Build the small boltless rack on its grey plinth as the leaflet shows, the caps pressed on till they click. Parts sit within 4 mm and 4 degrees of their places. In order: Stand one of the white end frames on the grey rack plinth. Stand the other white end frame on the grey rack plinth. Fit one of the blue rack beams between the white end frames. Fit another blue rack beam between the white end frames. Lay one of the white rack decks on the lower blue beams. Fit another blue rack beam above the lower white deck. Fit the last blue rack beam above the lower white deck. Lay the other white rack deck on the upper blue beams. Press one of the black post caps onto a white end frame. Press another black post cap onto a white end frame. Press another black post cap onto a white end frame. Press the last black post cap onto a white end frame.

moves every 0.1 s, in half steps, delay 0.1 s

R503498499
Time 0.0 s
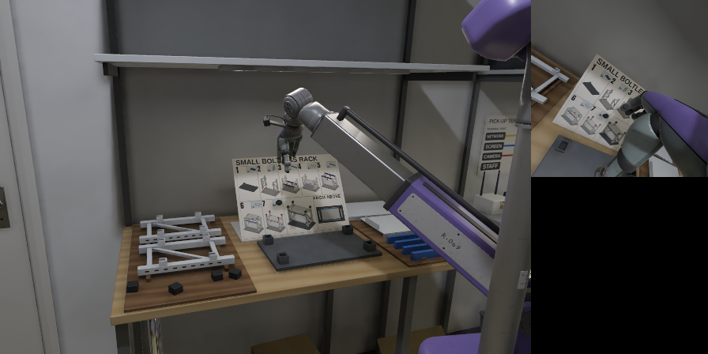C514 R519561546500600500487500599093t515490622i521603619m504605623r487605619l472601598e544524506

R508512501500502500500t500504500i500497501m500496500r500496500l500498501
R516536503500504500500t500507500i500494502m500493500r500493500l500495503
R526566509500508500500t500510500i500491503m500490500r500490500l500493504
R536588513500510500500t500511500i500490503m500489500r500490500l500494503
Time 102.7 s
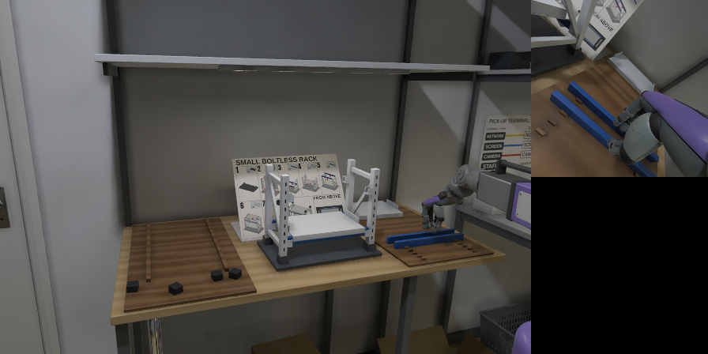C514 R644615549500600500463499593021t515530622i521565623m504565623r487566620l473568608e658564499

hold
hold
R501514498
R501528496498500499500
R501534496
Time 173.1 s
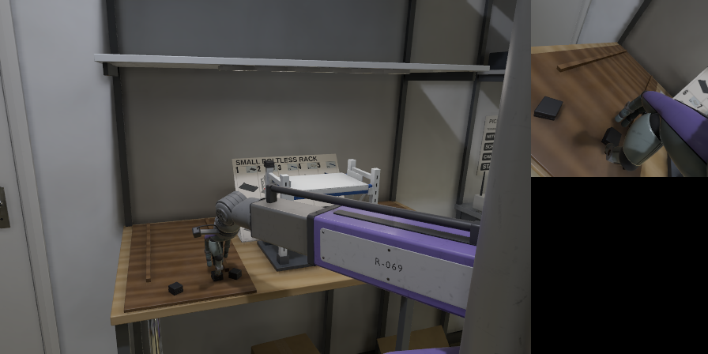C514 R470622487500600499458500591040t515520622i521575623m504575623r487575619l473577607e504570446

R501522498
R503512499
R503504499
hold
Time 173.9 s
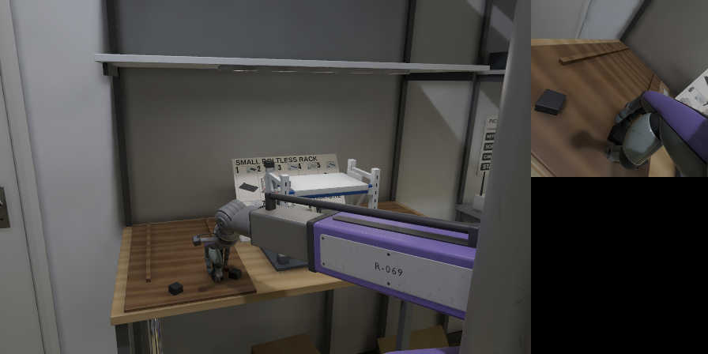C514 R470626487500600499458500591030t515524622i521570623m504570623r487571619l473572608e504573446

Rt500509500i500494500m500494500l500496500
Rt500499500i500498500m500499500l500495500
Rt502516494i499490498m500495498r500495500l500494500
Rt504532485i499481495m500490496
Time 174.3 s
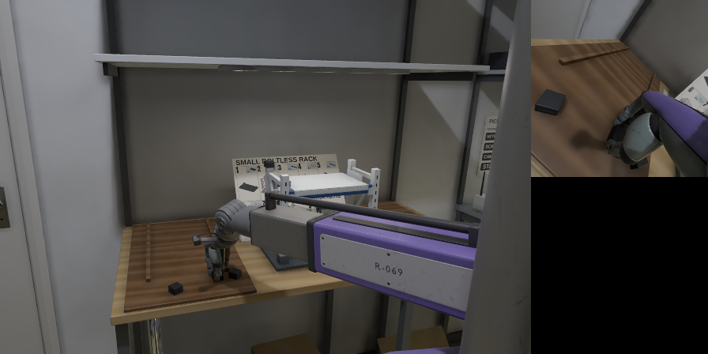C514 R470626487500600499458500591024t515527622i521566623m504566624r487564619l473565608e504572446

Rt505538480i499478493m501488495
Rt504535482
R503494499t504535482i499475492m501485494r500497500l500497500
R503476499t504533484
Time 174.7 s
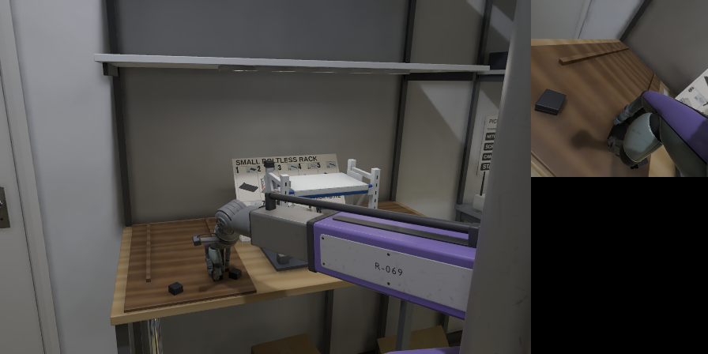C514 R470625487500600499458500591021t515531621i522567623m504567624r487560619l473562608e504572446

R503458499t503526489i498479494m500487495
R503450499t500515494i497493498m501488496r501497499
R502454501t499510497i497500500m501488496r502495499
R502472501t499508498i498501500r502496499
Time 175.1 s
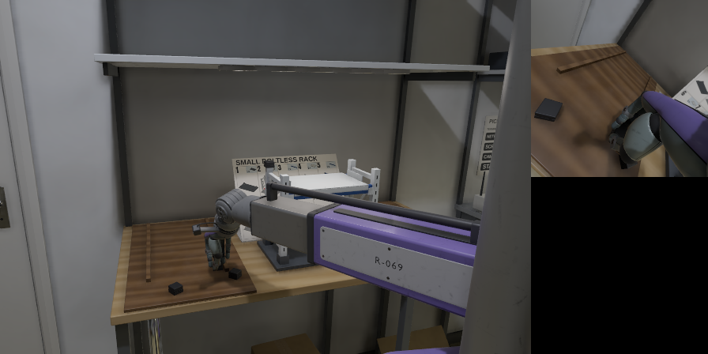C514 R470617487500600500458500591014t516535620i522557622m503570625r486560620l473560608e504565446

Rt499506498m502486495r502497499
Rt500506498i499501500
Rt500506498i499502501m502484494r502496498
Rt500509497i499501500m501483494r502495498
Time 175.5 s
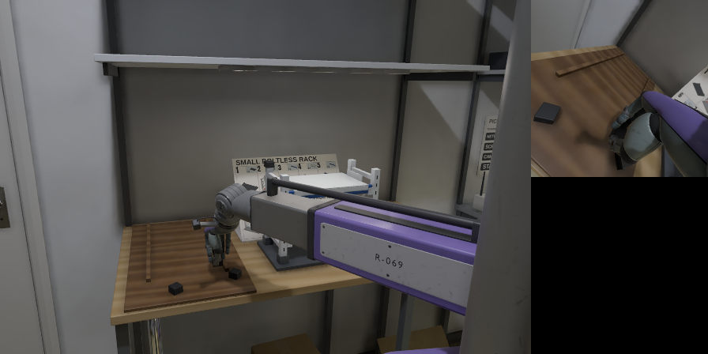C514 R470616487500600500458500591015t515534621i522557622m504570624r486560620l473560608e504564446

R513490498501500503500t501512496i499499500
R533476497501502504500
R556460496499502508500
R579446498498502512500t500510497i498501500m501488496r501497499
